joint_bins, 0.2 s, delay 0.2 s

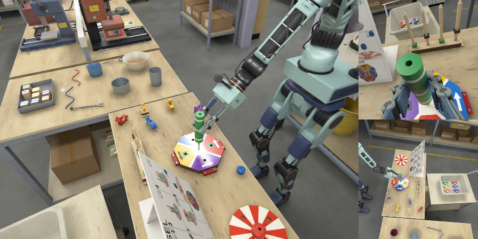R joints -36 37 -30 121 -20 -27 -146, 646 99 160, 76 10 -64, 14 -99 0, 32. Torso joints 429. Base. Camera 915 628 743, -24 -69 -68, -93 36 -3

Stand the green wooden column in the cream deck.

130 138 130 125 130 123 130 38 128 128 128 128
